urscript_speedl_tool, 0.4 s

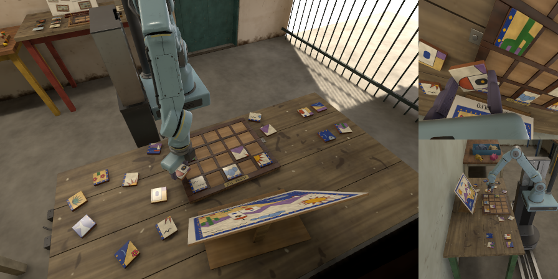R -109 588 413, -1 100 0, 54 1 84, 51. Base. Camera 656, -3 75 66, 100 4 0

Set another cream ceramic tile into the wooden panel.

speedl(in_tool([-0.054, 0.135, 0.009, 0.01, 0.00, -1.58]), a=5)
rq_move(90)
set_base([0.000, 0.000, 0.000])
